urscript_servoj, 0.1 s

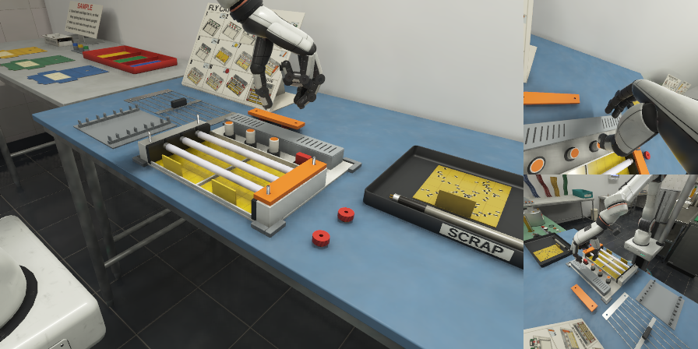R joints -6 13 102 -52 50 53, 684 -22 130, 1 -3 -100, 80 -61 2, 51, tips 21 30 176, 34 103 178, 9 103 178, -14 57 94, -30 55 84. Torso joints 416. Base. Camera 77 -471 380, 66 55 -50, 65 -76 1
servoj([-0.0968, 0.2188, 1.7782, -0.9146, 0.8786, 0.9265])
rq_move(159)
set_thumb([0.021, 0.030, 0.176])
set_index([0.034, 0.103, 0.178])
set_middle([0.009, 0.103, 0.178])
set_ring([-0.014, 0.057, 0.094])
set_little([-0.030, 0.055, 0.084])
set_torso([0.416])
set_base([0.000, 0.000, 0.0000])

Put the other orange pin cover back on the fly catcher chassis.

servoj([-0.0963, 0.3018, 1.6727, -0.7184, 0.7172, 0.6552])
set_thumb([0.022, 0.030, 0.176])
set_ring([-0.014, 0.057, 0.093])
